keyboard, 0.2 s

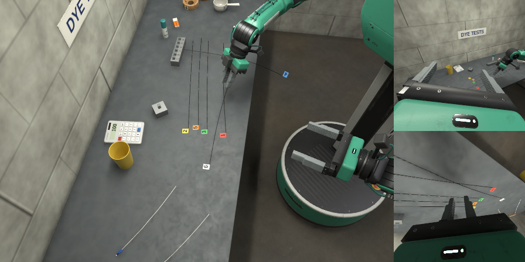R 59 1023 831, -32 89 -31, 46 -14 -88, 24. L 222 711 389, -86 7 50, 50 28 82, 110. Camera 1963, -5 86 51, 100 6 0

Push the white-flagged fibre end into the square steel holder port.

R> d7 f10 w25 i5 q9 l2
